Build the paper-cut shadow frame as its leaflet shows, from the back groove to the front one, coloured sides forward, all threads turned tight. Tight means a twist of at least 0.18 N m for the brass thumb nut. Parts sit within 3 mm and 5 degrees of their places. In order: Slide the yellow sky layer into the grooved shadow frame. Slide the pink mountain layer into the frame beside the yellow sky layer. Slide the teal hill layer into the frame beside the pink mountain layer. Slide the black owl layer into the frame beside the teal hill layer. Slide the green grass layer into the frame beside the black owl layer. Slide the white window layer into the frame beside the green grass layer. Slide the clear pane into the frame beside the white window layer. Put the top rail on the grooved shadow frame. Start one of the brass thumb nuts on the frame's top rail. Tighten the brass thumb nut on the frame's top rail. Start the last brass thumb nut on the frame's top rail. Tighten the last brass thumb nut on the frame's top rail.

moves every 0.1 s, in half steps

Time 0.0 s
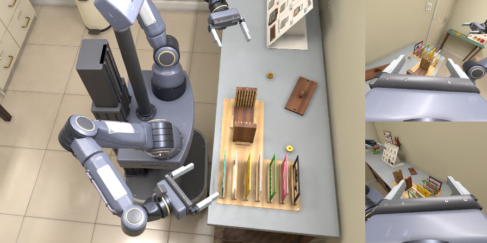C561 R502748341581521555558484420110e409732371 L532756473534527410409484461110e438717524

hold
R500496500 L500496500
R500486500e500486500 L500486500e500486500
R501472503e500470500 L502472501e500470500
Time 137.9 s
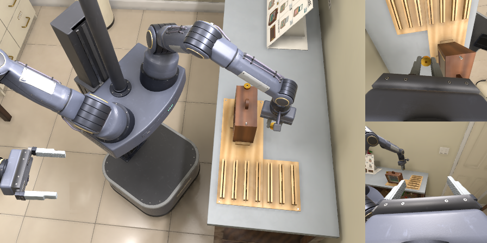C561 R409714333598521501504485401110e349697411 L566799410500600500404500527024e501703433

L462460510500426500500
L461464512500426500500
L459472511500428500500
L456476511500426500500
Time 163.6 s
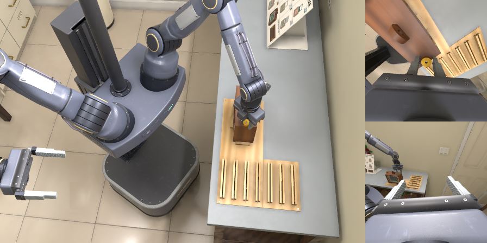C561 R409714333598521501504485401110e349697411 L543804416500600500572500430034e515692467

L501500503500392500500
L499500502500392500500
L499498502500392500500
L499498502500392500500
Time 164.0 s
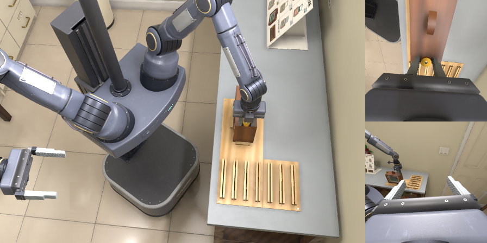C561 R409714333598521501504485401110e349697411 L543804416500600500600500492034e511691462

L499500502500394500500
L499500502500392500500
L501500503500392500500
L501498503500392500500
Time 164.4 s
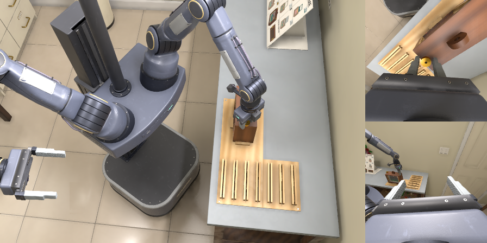C561 R409714333598521501504485401110e349697411 L543804416500600500576500565034e505690457

L501498503500392500500e469500464
L499500502500394500500
L499500502500392500500
L499500502500392500500
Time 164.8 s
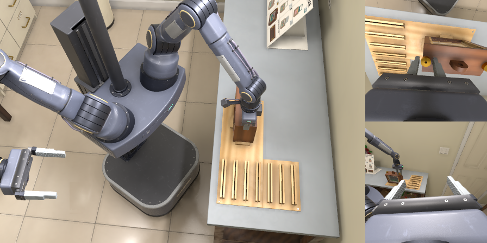C561 R409714333598521501504485401110e349697411 L543804416500600500509500600034e499690449

L501498503500392500500
L501498503500392500500
L501498503500392500500
L499500502498394499500
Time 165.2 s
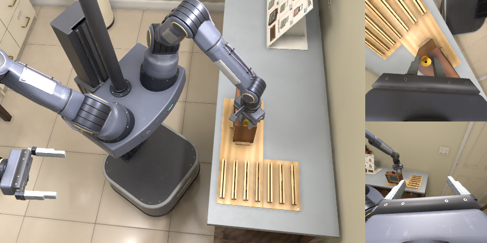C561 R409714333598521501504485401110e349697411 L543804416500600500429500570034e493691442

L499500502498390499500
L501500503500390500500
L501500503500394500500
L501500503500394500500e466524458
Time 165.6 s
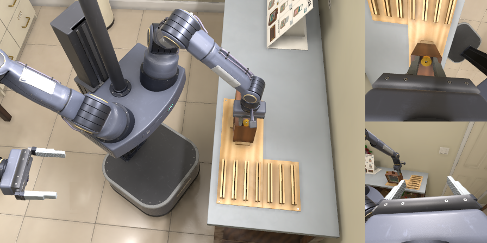C561 R409714333598521501504485401110e349697411 L543804416500600500400500499034e486694435

L499500502500398500500
L499498502500434500500
L501498503500476500500
hold
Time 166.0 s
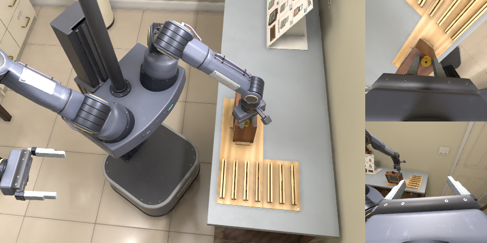C561 R409714333598521501504485401110e349697411 L543804416500600500412500452034e482698429

L501500503500500500466
hold
hold
hold
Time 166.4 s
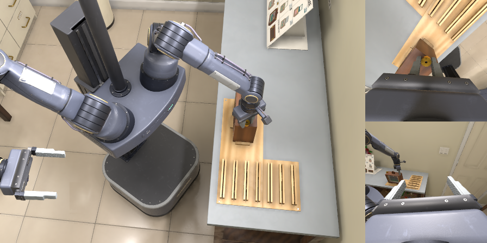C561 R409714333598521501504485401110e349697411 L543804416500600500412500452024e482698429

hold
hold
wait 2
L501500503500546500500
L501500503500590500500
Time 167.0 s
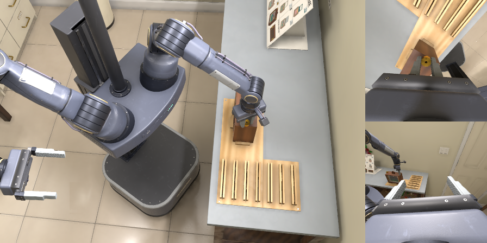C561 R409714333598521501504485401110e349697411 L543804416500600501407500462024e483697430

L501500503500610500500
L501500503500612500500
L501500503499614502500
L501500503499614502500
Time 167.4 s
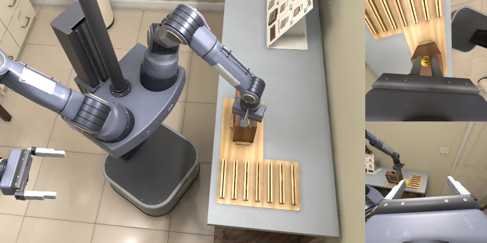C561 R409714333598521501504485401110e349697411 L543804416500600500414500550024e489692439

L499500504499614502500
L499500504500610500500
L499500504500612500500
L499500504500612500500
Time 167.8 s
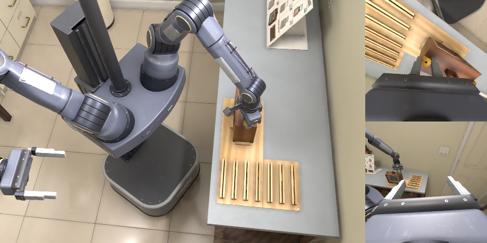C561 R409714333598521501504485401110e349697411 L543804416501600500477500597024e496690447

L499500504499612502500
L499500504502612501500
L499500504502612501500e525502527
L499500504500612500500
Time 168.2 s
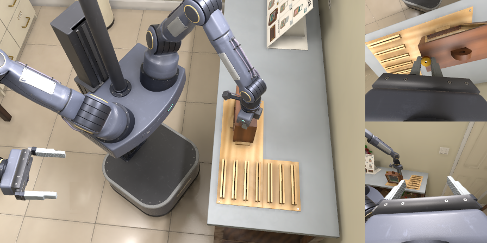C561 R409714333598521501504485401110e349697411 L543804416500600500555500583024e503689454

L499500504500614500500
L499500504500610500500
L499500504500612500500
L499500504500610500500
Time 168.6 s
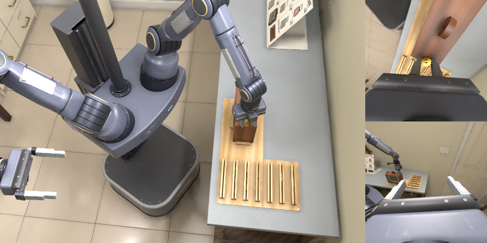C561 R409714333598521501504485401110e349697411 L543804416500600500598500518024e509690460

L499500504500614500500
L499500504500612500500
L501500503500612500500
L501500503500612500500
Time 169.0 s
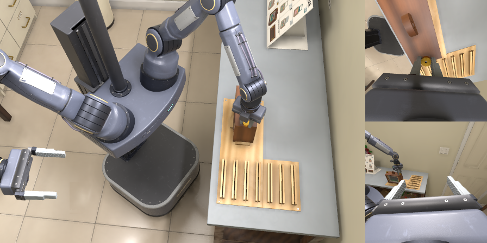C561 R409714333598521501504485401110e349697411 L542804416500600500586500449024e514692466

L501500503500612500500
L501500503500610500500e519508515
L499500504500614500500
L499500504500608500500
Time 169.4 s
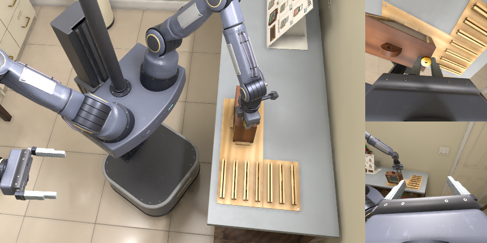C561 R409714333598521501504485401110e349697411 L543804416500600500513500401024e519694470

L499500504500582500500
L501500503500554500500
L501500503500536500500
L501500503500532500500
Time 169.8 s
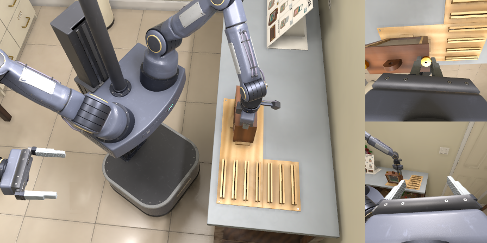C561 R409714333598521501504485401110e349697411 L543804416500600500473500404024e522696473

L501500503500532500500
L501500503500534500500
L501500503500534500500
L501500503500534500500
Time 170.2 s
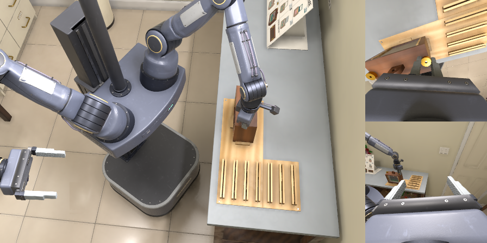C561 R409714333598521501504485401110e349697411 L543804416500600500453500411024e523697474

L501500503500534500500
L501500503500534500500
L501500503500534500500
L499500504500534500500
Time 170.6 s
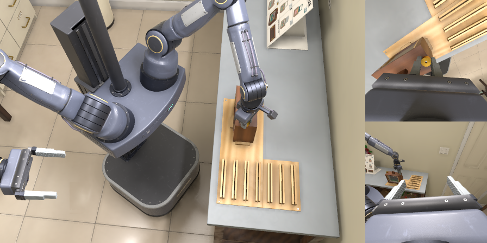C561 R409714333598521501504485401110e349697411 L543804416500600500431500427024e524698475

L499500504500526500500
L499500504500518500500
L501500503500496500500
hold
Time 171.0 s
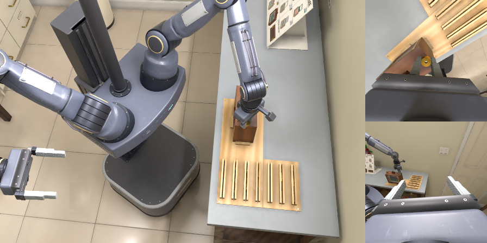C561 R409714333598521501504485401110e349697411 L543804416500600500426500433024e525698476

hold
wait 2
L501498503500498500518
hold
hold
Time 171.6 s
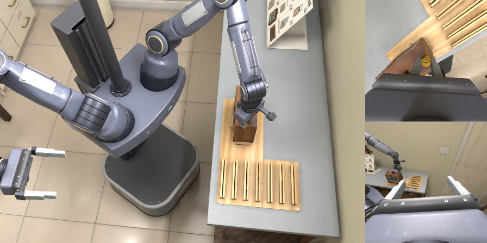C561 R409714333598521501504485401110e349697411 L543804416500600500427500431024e525698476

hold
hold
hold
hold
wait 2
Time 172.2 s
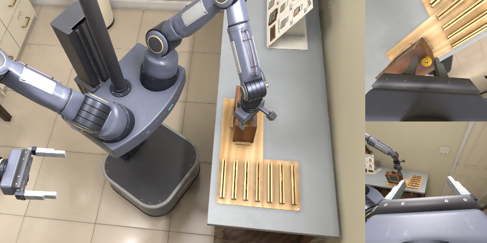C561 R409714333598521501504485401110e349697411 L543804416500600500428500431042e525698476

hold
L497500501
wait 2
L499498502
hold
L499494502
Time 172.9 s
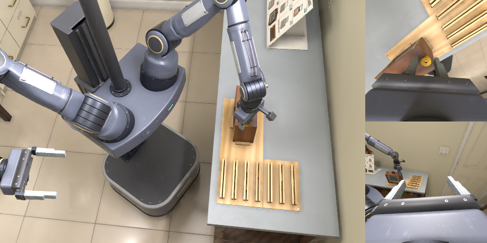C561 R409714333598521501504485401110e349697411 L542804416500600500428500431042e525698476

L499474502
L496450502
L483428503
L463418504
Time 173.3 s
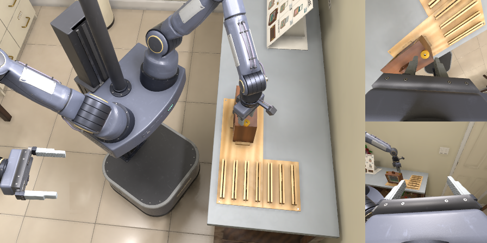C561 R410714333598521501504485401110e349697411 L540793416500600500428500431042e521695479

L438428509
L420446511
L416460511
L427468509
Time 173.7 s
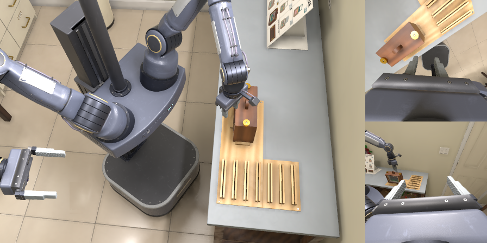C561 R409714333598521501504485401110e349697411 L524782417500600500428500431042e511687485

L445476506
L461484505
L481492504
hold
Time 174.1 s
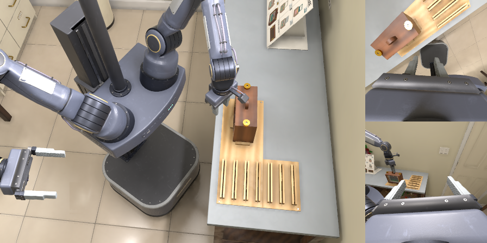C561 R409714333598521501504485401110e349697411 L517779418500600500428500431042e507685487

L501500503
hold
hold
hold
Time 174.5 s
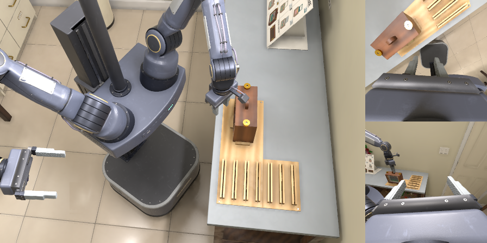C561 R409714333598521501504485401110e349697411 L518779418500600500428500431042e507685487

hold
hold
hold
hold
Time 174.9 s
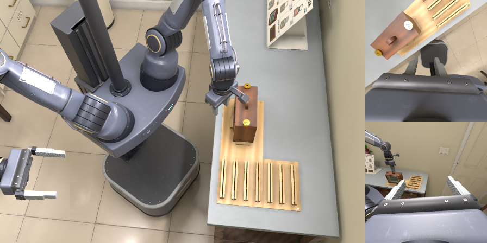C561 R409714333598521501504485401110e349697411 L518779418500600500428500431042e507685487

done
